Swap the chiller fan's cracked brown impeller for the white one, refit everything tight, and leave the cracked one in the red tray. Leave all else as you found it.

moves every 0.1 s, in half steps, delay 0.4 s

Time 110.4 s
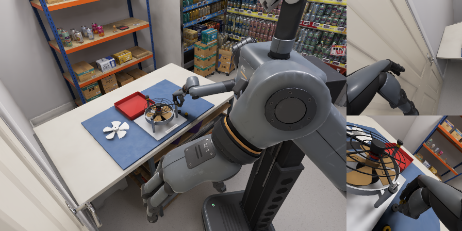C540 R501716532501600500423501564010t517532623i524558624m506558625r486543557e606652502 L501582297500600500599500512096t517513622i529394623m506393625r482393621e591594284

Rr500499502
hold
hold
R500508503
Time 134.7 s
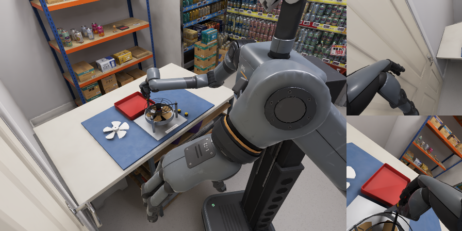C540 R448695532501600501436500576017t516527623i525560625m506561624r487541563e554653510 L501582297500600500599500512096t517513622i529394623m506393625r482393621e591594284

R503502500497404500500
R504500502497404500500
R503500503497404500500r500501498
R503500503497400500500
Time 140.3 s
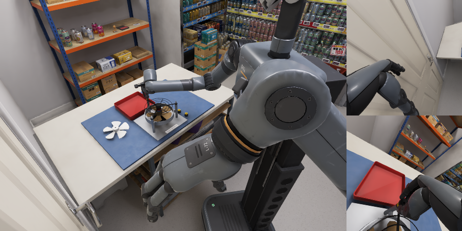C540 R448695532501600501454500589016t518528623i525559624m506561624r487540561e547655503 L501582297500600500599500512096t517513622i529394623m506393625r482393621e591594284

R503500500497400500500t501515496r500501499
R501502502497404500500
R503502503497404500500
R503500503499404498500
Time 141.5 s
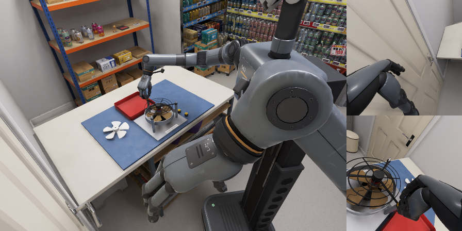C540 R449695531500600501456501410016t518528623i525559624m506561624r487542557e538631523 L502582297499600500599501512096t517513622i529394623m506393625r482393621e591594284

Rt500498500i500502500m500502500
Rt500497500i500503500m500503500
R498500501t499495500i501510500m500506500r500499504
Rt499498500r500499505
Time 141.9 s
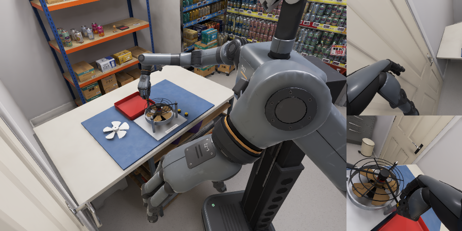C540 R449695531500600500468500405019t518526623i525561625m506563624r487542557e530628519 L501582297500600500599500512096t517513622i529394623m506393625r482393621e591594284

Rt499500500i501505500r500499505
Rr500499505
Rr500499504
Rr500500503
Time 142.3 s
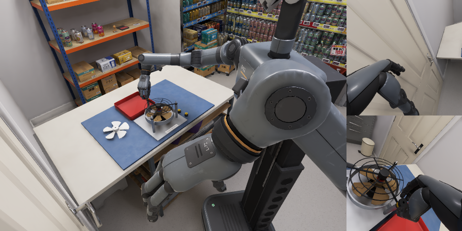C540 R449695531500600500468500405029t517522623i525567625m506568624r487541559e530628519 L501582297500600500599500512096t517513622i529394623m506393625r482393621e591594284

Rm500501500r500500502
hold
hold
R500500500500514500500
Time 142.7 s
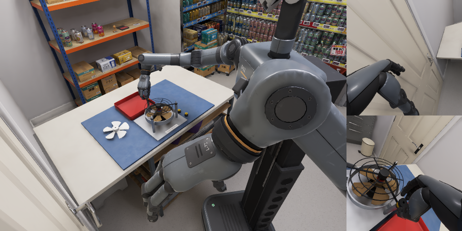C540 R449695531500600500468500405031t517523623i526570625m506570624r487540565e530628519 L501582297500600500599500512096t517513622i529394623m506393625r482393621e591594284

R500500500500536500500
R503500500499564498500
R503500500499586498500
R502502499500596500500
R499500498500598500500e584526514
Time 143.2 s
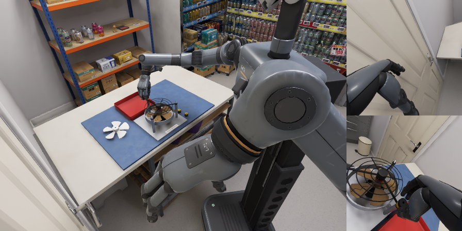C540 R448695531500600500461500408031t517523623i526570625m506570624r487540567e531629520 L501582297500600500599500512096t517513622i529394623m506393625r482393621e591594284

R496500495500598500500e566544490
R495500497501598502500e547554472
R494500500501600502500
R497500503501600502500
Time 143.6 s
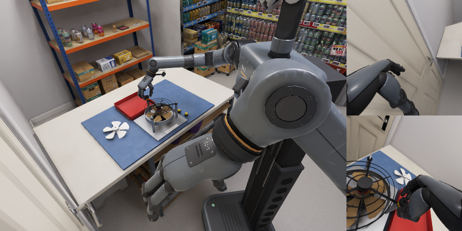C540 R449695532502600500414502450031t517523623i526570625m506571624r487540567e550633527 L502581297500600500599500512096t517513622i529394623m506393625r482393621e591594284

R497500503501602502500
R497500503503602500500
R498500501503604500500
R498500501502604499500
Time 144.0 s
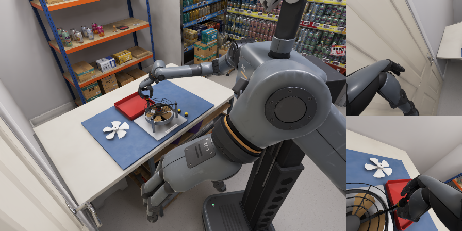C540 R448695532501600499402501521031t517523623i526570625m506571624r487540567e560643522 L501582297500600500599500512096t517513622i529394623m506393625r482393621e591594284

R500500500502604499500
R501500502503604497500
R501500502503604497500
R502500499502604499500
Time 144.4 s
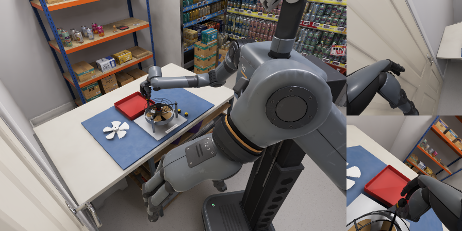C540 R448695533499600499443501582031t517523623i526570625m506571624r487540567e554654509 L501582297500600500599500512096t517513622i529394623m506393625r482393621e591594284

R500500497500594497500i500495500m500496500
R502498499500578497500
R503498497500552497500i500495500m500496500
R503498497500524500500i500495500m500496500
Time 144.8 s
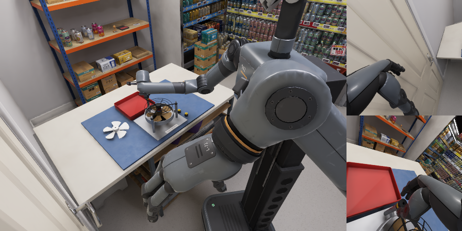C540 R449695533499600500517500599031t517523623i526570625m506571624r487540567e536654495 L501582297500600500599500512096t517513622i529394623m506393625r482393621e591594284

R502498499500506500500i500495500m500496500
Ri499495500m500496500
R500500500500488500500i500499500m500496500e512508511
R497500500500466500500m500496500
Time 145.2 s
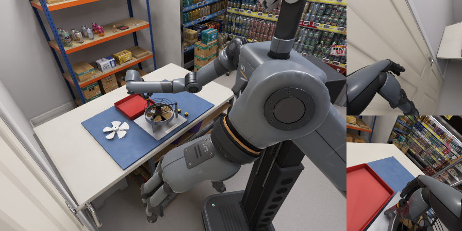C540 R449696532501600500561500579026t517523623i525565625m506566624r487540567e520646487 L501582297500600500599500512096t517513622i529394623m506393625r482393621e591594284

R499502498500442500500t500501500i500498499m500501500
R499500498500418500500t500506499i500496499m500499499r500500499
R499500498500402500500t501510498i499493498m500496498r500500497
R499500498500398500500t501514497i499491498m500494498e594526561
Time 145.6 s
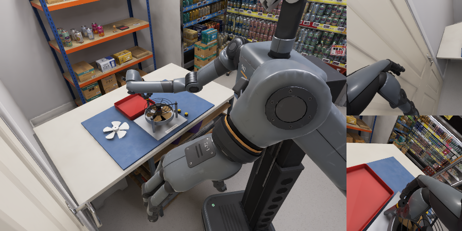C540 R449695532500600500557500582022t517523623i525562625m506561624r487540567e520646488 L501582297500600500599500512096t517513622i529394623m506393625r482393621e591594284

R500500497500398500500r500500497
R500500497500398500500t501513497i499491497m500494498r500500497
R502502499499398498500r500500497
R502502499497396500500r500500497e564470567
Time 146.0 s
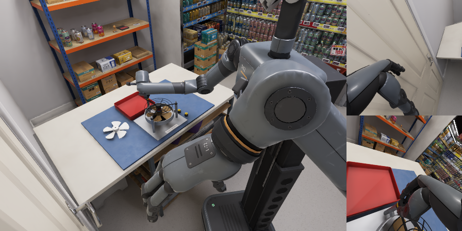C540 R449695532500600500498500600018t517526623i525560625m506561624r487540565e536654495 L501582297500600500599500512096t517513622i529394623m506393625r482393621e591594284

R502502499497396500500r500500497
R503502497498398501500
R503502497497400500500r500501498
R503502497497402500500
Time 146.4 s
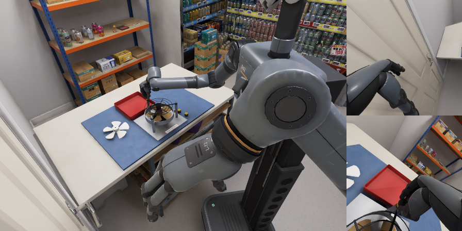C540 R448695533501600501429500571017t517527623i525560625m506561624r487540561e553655508 L501581297500600500599500512096t517513622i529394623m506393625r482393621e591594284

R503502500497402500500
R504502502497404500500r500501499
R504500502497404500500
R503500503499400498500
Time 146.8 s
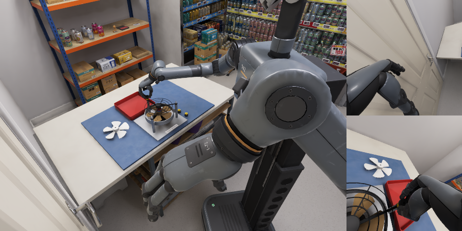C540 R448695532501600501400501502017t517527623i525559625m506561624r487541558e560644521 L501581297500600500599500512096t517513622i529394623m506393625r482393621e591594284

R503500503499404498500
R501500502498422501500
R501500502500444500500
R501498502500472500500
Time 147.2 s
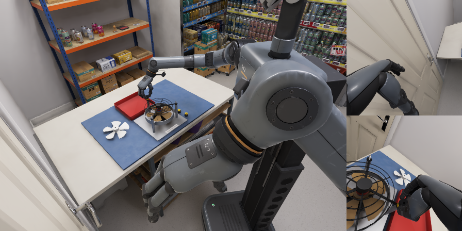C540 R448695532500600501425501434017t516527623i525559625m506561624r487542557e551634526 L501582296499600500599500512096t517513622i529394623m506393625r482393621e591594284

hold
hold
R500500500502500499500
hold
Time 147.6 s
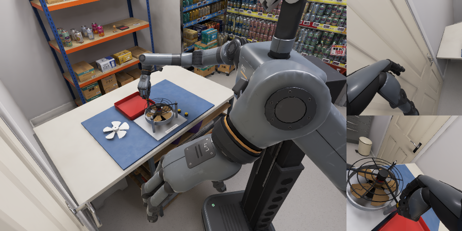C540 R449695531500600500467500405017t516527623i525559624m506561624r487542557e532629520 L501582297500600500599500512096t517513622i529394623m506393625r482393621e591594284

R498498501
R498494501
R501490502
R501488502
